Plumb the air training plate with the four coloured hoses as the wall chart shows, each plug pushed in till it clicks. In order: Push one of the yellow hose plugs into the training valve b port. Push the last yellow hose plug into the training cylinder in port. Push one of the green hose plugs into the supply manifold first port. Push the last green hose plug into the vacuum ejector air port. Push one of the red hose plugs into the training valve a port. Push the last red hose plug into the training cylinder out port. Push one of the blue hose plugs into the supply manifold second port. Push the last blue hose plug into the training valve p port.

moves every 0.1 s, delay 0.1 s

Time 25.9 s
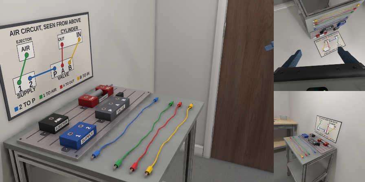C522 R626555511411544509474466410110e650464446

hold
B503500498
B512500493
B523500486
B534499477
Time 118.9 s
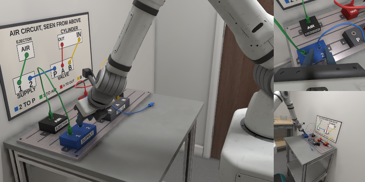C522 R454598448454576546567496574032e535475423

R512482509502488485500
R515492517502488485500
R518498521502488485500
R520501524502488485500
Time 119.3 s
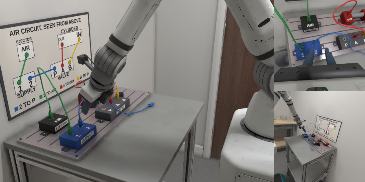C522 R459591453463584541551482584032e541470427

R521502525503488484500
R521502525503487484500
R520502524502487485500
R520501524502487485500
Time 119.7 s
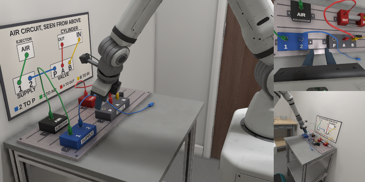C522 R468592463475589539530469590032e543470432

R521501525503488485500
R521502525503488485500
R520502524502488485500
R520502524502488484500
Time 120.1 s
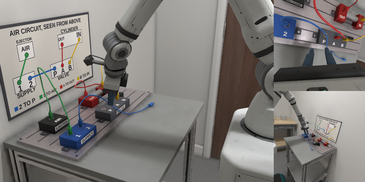C522 R477593474488591539507462592032e544470437

R520501525503488484500
R520501525503487485500
R521501525503487485500
R521502525502488485500
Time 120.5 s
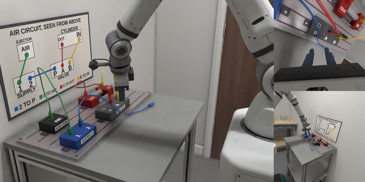C522 R485594484501591541481460590032e543471442

R520502524502488485500
R520501525503488485500
R520501525503488485500
R520501525503488485500
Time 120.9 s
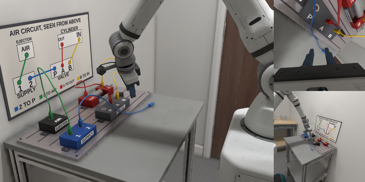C522 R494594495513588545457464583032e542472446

R520501524503488485500
R520501524503488485500
R520502524502488486500
R519503524502488486500
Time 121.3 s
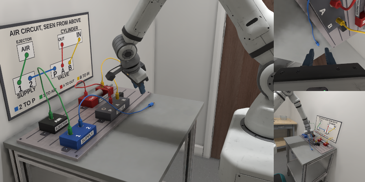C522 R502595505523582552436472572032e541474450

R518504522503487485500
R516508519503487485500
R513512515503488485500
R510518512503488485500
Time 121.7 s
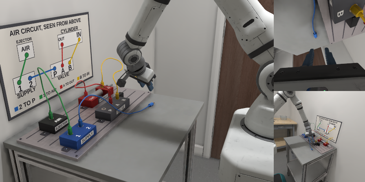C522 R509598514529575559420485558032e538478455

R506521508502488486500
R503524504502491490500
R502523502501495494500
R501515500501498497500
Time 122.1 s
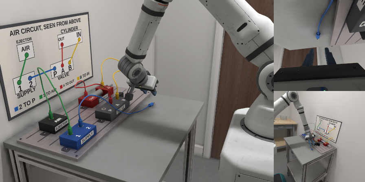C522 R511607517533568566411499545032e530486458

hold
hold
hold
R501508501500502500500
